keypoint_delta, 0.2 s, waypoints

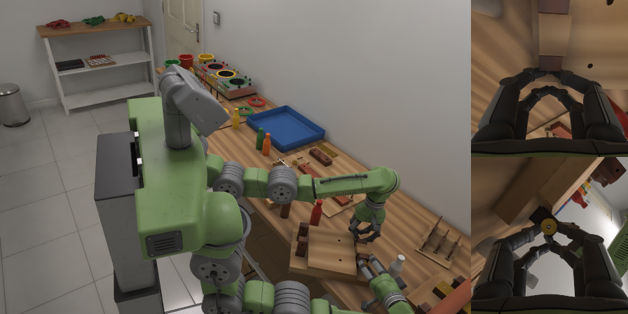R 463 883 654, -5 24 97, -69 -71 14, 20, tips 18 -19 146, 18 18 147, -18 6 144, -18 -6 144. L 473 892 775, -1 100 0, -98 -1 19, 6, tips 18 11 144, 18 -11 145, -18 -4 146, -18 5 145. Base. Camera 961, 2 59 80, 100 -4 0

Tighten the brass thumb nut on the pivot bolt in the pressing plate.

R499500500492490502512511498t500502499i500496499m500498499r500502499 L500500500507499499494499501t501462469i500552451m500552442r500448444 B500500500
